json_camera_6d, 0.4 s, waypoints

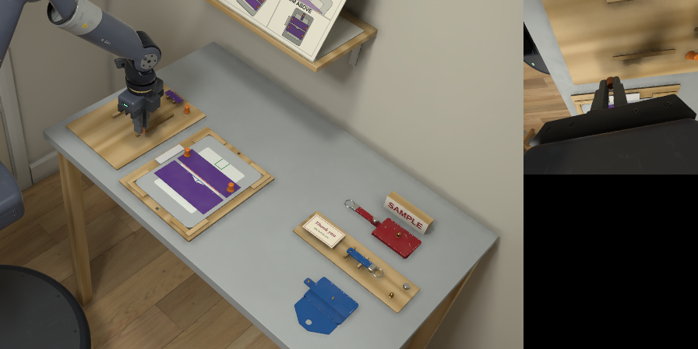R -290 -118 1637, -13 67 73, 53 -58 62, 11. Base. Camera 1212, 13 -68 -73
{"arm": {"position": [-0.290, -0.118, 1.637], "rotation": [-0.837, -0.468, 0.282, 0.532, -0.577, 0.620], "gripper": 0.011}, "base": [0.000, 0.000, 0.000]}

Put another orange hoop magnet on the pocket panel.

{"arm": {"position": [-0.236, -0.066, 1.605], "rotation": [-0.838, -0.463, 0.287, 0.530, -0.570, 0.628], "gripper": 0.000}, "base": [0.000, -0.001, 0.001]}
